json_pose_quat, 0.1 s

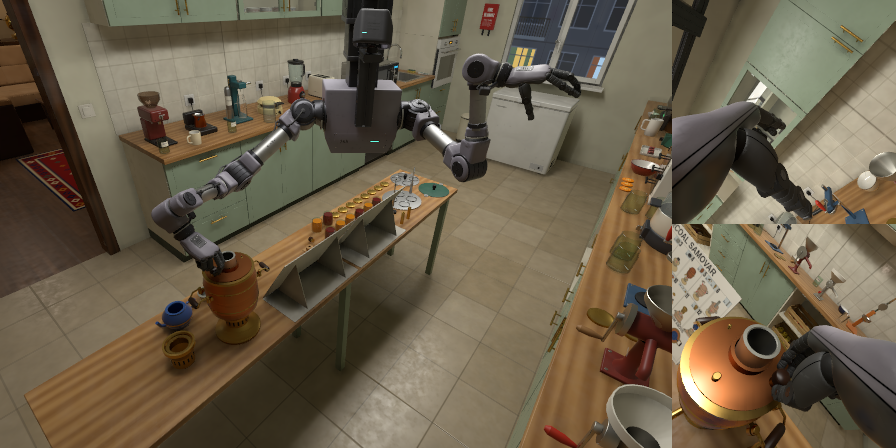R 501 -534 330, 1 1 -100, 42 91 1, 20, tips 15 33 124, 23 71 125, 5 67 125, -11 40 65, -27 38 59. L 512 433 867, 27 67 -69, -50 -51 -70, 96, tips 15 12 123, 26 -105 124, 5 -106 125, -16 -106 122, -40 -102 103. Base. Camera 1431 -247 1117, -83 10 -55, 10 99 4
{"right": {"position": [0.501, -0.534, 0.330], "rotation": [0.005, 0.213, 0.977, 0.005], "gripper": 0.020, "thumb": [0.015, 0.033, 0.124], "index": [0.023, 0.071, 0.125], "middle": [0.005, 0.067, 0.125], "ring": [-0.011, 0.040, 0.065], "little": [-0.027, 0.038, 0.059]}, "left": {"position": [0.512, 0.433, 0.867], "rotation": [0.393, -0.870, 0.299, -0.022], "gripper": 0.096, "thumb": [0.015, 0.012, 0.123], "index": [0.026, -0.105, 0.124], "middle": [0.005, -0.106, 0.125], "ring": [-0.016, -0.106, 0.122], "little": [-0.040, -0.102, 0.103]}, "base": [0.000, 0.000, 0.000]}

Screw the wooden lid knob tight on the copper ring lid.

{"right": {"position": [0.500, -0.534, 0.330], "rotation": [0.002, 0.196, 0.981, 0.000], "gripper": 0.003, "thumb": [0.017, 0.051, 0.117], "index": [0.022, 0.062, 0.123], "middle": [0.005, 0.057, 0.121], "ring": [-0.011, 0.040, 0.062], "little": [-0.027, 0.038, 0.056]}, "left": {"position": [0.511, 0.433, 0.867], "rotation": [0.392, -0.870, 0.299, -0.022]}, "base": [0.000, 0.000, -0.001]}
